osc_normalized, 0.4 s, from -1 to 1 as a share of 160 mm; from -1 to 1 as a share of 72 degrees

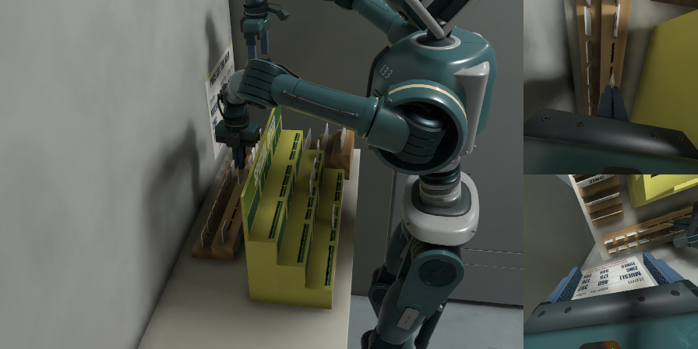R 499 -261 347, -1 0 -100, 0 100 0, 110. L 497 -16 137, 1 1 -100, -100 7 -1, 2. Base. Camera 68 1135 922, 25 -79 -56, -96 -27 -6

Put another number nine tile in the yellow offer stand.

[0.000, 0.000, 0.000, 0.000, 0.000, 0.000, -1.00, -0.014, -0.018, 0.444, -0.002, 0.002, -0.420, 1.00, 0.000, 0.000, 0.000]
